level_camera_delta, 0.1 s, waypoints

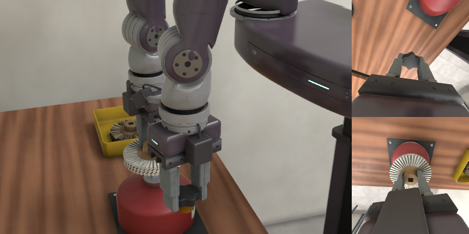R -56 499 843, 0 100 0, -48 0 87, 36. L 5 462 632, -1 100 0, 84 0 54, 40. Base. Camera 674, -1 46 89, 100 2 0

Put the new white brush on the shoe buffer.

R501510501500501500490 L500500501500501500490 B500500500
